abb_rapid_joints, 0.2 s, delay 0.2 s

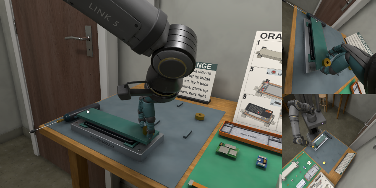R joints 51 41 25 87 23 61 -109, 480 -142 54, 0 0 -100, 39 92 0, 37, tips 13 14 104, 20 64 105, 5 64 105. Torso joints 514. Base. Camera 240 -469 286, 52 78 -34, 83 -55 2
MoveAbsJ [50.6,41.2,25.5,87.4,22.9,61.4,-109.4], vmax, fine, tool0;
g_MoveTo 36.7;
Set_thumb [12.8,14.5,104.2];
Set_index [20.0,63.8,105.2];
Set_middle [5.4,63.7,105.2];
Set_torso [514.3];
Set_base [0.0,0.0,0.0];

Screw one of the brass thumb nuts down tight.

MoveAbsJ [50.7,41.9,25.5,86.3,22.8,62.5,-109.8], vmax, fine, tool0;
g_MoveTo 27.1;
Set_thumb [12.8,19.5,104.2];
Set_index [20.0,58.8,105.3];
Set_middle [5.4,58.5,105.2];
Set_base [-0.1,0.2,0.0];
